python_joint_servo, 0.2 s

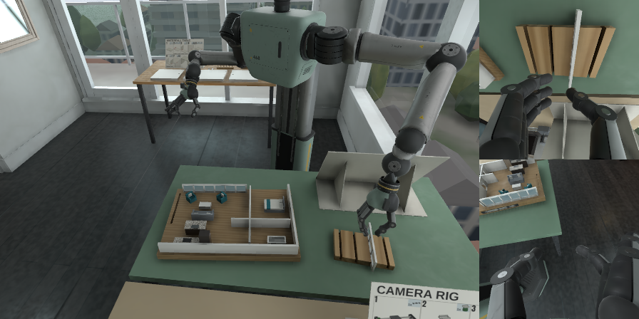R joints -50 23 55 135 -72 -5 133, 300 -378 221, 62 35 -70, 49 -87 0, 56, tips 0 -37 145, 23 98 133, 0 36 147, -23 100 132. L joints 80 105 -118 106 -33 -9 20, 335 601 127, 33 6 -94, -40 91 -9, 21, tips 0 20 144, 23 -19 146, 0 -19 146, -23 -19 146. Torso joints 930. Base. Camera 1057 698 868, -59 -55 -59, -67 74 -3
right.servo_j([-0.869, 0.408, 0.955, 2.352, -1.250, -0.090, 2.315])
right.gripper.move(0.056)
right.move_thumb(0.000, -0.037, 0.145)
right.move_index(0.023, 0.098, 0.133)
right.move_middle(0.000, 0.036, 0.147)
right.move_ring(-0.023, 0.100, 0.132)
left.servo_j([1.399, 1.827, -2.060, 1.848, -0.577, -0.163, 0.351])
left.gripper.move(0.021)
left.move_thumb(0.000, 0.020, 0.144)
left.move_index(0.023, -0.019, 0.146)
left.move_middle(0.000, -0.019, 0.146)
left.move_ring(-0.023, -0.019, 0.146)
torso.move(0.930)
base.move(0.000, 0.000, 0.000)

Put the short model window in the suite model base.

right.move_thumb(0.000, -0.038, 0.145)
right.move_index(0.023, 0.102, 0.129)
right.move_middle(0.000, 0.037, 0.146)
right.move_ring(-0.023, 0.104, 0.127)
left.servo_j([1.376, 1.790, -2.114, 1.782, -0.497, -0.149, 0.365])
left.gripper.move(0.022)
left.move_middle(0.000, -0.018, 0.146)
